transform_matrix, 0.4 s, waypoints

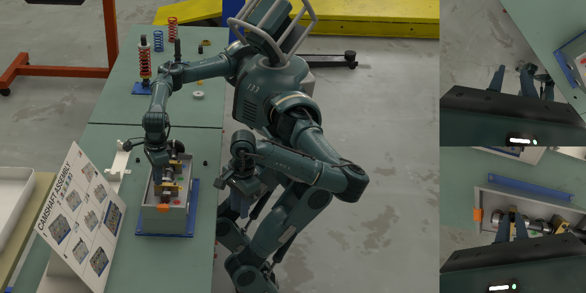R 459 142 156, 0 0 -100, 11 -99 0, 13. L 298 451 242, 0 0 -100, 30 -96 0, 33. Base. Camera 728 1570 1229, -26 -79 -55, -95 30 2
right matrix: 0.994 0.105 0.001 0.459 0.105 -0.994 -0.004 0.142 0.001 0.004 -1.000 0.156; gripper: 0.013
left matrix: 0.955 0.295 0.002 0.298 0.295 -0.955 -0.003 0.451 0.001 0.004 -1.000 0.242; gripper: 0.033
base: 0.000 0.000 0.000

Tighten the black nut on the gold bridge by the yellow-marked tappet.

right matrix: 0.984 -0.177 0.000 0.459 -0.177 -0.984 -0.004 0.142 0.001 0.004 -1.000 0.156; gripper: 0.000
left matrix: 0.955 0.295 0.003 0.298 0.295 -0.955 -0.003 0.451 0.002 0.003 -1.000 0.242
